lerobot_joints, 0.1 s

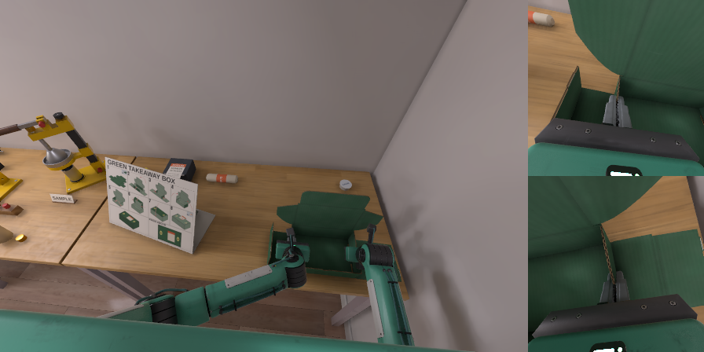R joints -7 6 3 99 5 -67 0, 498 -312 906, 41 -2 -91, -5 -100 1, 3. L joints 18 5 -68 82 -33 -65 78, 530 -71 946, 80 -3 -60, -4 -100 0, 2. Torso joints 942. Base. Camera 130 5 1732, 67 5 -74, 7 -100 0
{"right_j1.pos": -7.1, "right_j2.pos": 5.6, "right_j3.pos": 3.0, "right_j4.pos": 98.5, "right_j5.pos": 5.4, "right_j6.pos": -67.1, "right_j7.pos": 0.5, "right_grip.pos": 3, "left_j1.pos": 18.2, "left_j2.pos": 4.9, "left_j3.pos": -68.2, "left_j4.pos": 81.8, "left_j5.pos": -33.3, "left_j6.pos": -65.3, "left_j7.pos": 77.7, "left_grip.pos": 2, "t1.pos": 941.9, "forward.pos": 0.0, "left.pos": 0.0, "turn_left.pos": 0.0}

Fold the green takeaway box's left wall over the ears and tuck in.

{"right_j1.pos": -5.8, "right_j2.pos": 5.7, "right_j3.pos": 2.7, "right_j4.pos": 96.2, "right_j5.pos": 5.1, "right_j6.pos": -66.0, "right_j7.pos": 0.2, "right_grip.pos": 16, "left_j1.pos": 18.3, "left_j2.pos": 4.8, "left_j3.pos": -68.2, "left_j4.pos": 81.6, "left_j5.pos": -33.0, "left_j6.pos": -65.3, "left_j7.pos": 77.5, "left_grip.pos": 0, "t1.pos": 941.4, "forward.pos": 0.0, "left.pos": 0.1, "turn_left.pos": 0.0}
